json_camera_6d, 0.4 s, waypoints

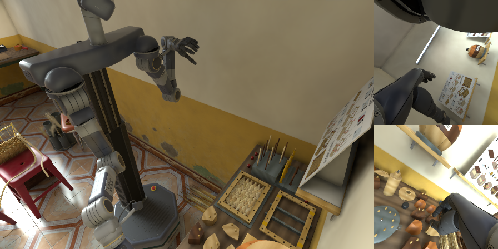R -130 453 624, 21 87 44, 60 24 -76, 0, tips 15 36 124, 16 58 126, 6 44 74, -10 40 66, -21 39 60. L 35 -320 1024, 74 65 -16, 8 15 99, 96, tips 15 12 123, 21 -106 124, 4 -106 125, -13 -107 122, -28 -104 102. Base. Camera 980, -5 -79 -62
{"right": {"position": [-0.130, 0.453, 0.624], "rotation": [0.771, -0.422, 0.476, 0.601, 0.240, -0.762], "gripper": 0.000, "thumb": [0.015, 0.036, 0.124], "index": [0.016, 0.058, 0.126], "middle": [0.006, 0.044, 0.074], "ring": [-0.010, 0.040, 0.066], "little": [-0.021, 0.039, 0.060]}, "left": {"position": [0.035, -0.320, 1.024], "rotation": [-0.664, 0.745, -0.065, 0.076, 0.154, 0.985], "gripper": 0.096, "thumb": [0.015, 0.012, 0.123], "index": [0.021, -0.106, 0.124], "middle": [0.004, -0.106, 0.125], "ring": [-0.013, -0.107, 0.122], "little": [-0.028, -0.104, 0.102]}, "base": [0.000, 0.000, 0.000]}

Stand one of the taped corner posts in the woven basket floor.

{"right": {"position": [-0.130, 0.452, 0.624], "rotation": [0.772, -0.422, 0.476, 0.601, 0.239, -0.763], "gripper": 0.000, "thumb": [0.015, 0.036, 0.124], "index": [0.016, 0.057, 0.125], "middle": [0.006, 0.044, 0.075], "ring": [-0.010, 0.040, 0.066], "little": [-0.021, 0.039, 0.060]}, "left": {"position": [0.034, -0.321, 1.024], "rotation": [-0.664, 0.745, -0.066, 0.076, 0.156, 0.985], "gripper": 0.096, "thumb": [0.015, 0.012, 0.123], "index": [0.021, -0.106, 0.124], "middle": [0.004, -0.106, 0.125], "ring": [-0.013, -0.107, 0.122], "little": [-0.028, -0.104, 0.102]}, "base": [0.020, 0.012, 0.252]}
